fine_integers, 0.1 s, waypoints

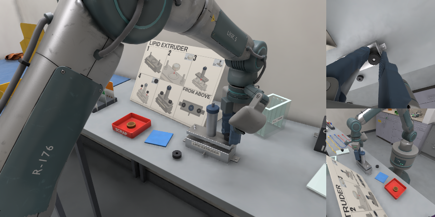R 560 -303 75, 0 0 -100, -88 -47 0, 29. Camera -7 -267 473, 84 26 -47, 28 -96 -4
55997,-30347,7547,-26935,16133,47,2875

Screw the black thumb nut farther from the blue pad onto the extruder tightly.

55402,-29051,7596,-17017,26373,-43,2151
